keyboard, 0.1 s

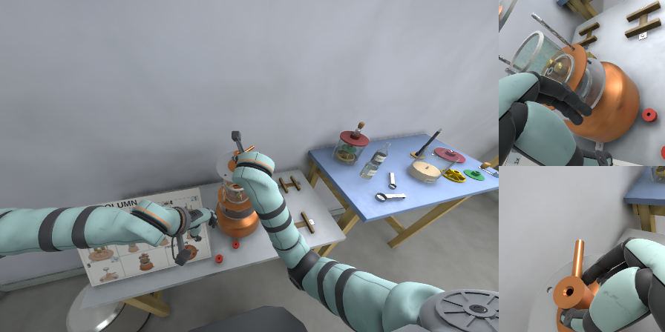R -26 335 414, -64 45 62, 76 30 57, 13, tips 10 24 103, 12 61 105, 5 38 53. L -117 470 233, 0 100 0, -56 0 -83, 39, tips 13 -14 104, 20 -65 105, 5 -65 105. Base. Head -14 37. Camera 694, 1 67 74, 100 -2 0

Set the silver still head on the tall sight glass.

R> a1 f3 s1 j1 x13 thumb 2 1 -1 L> x1
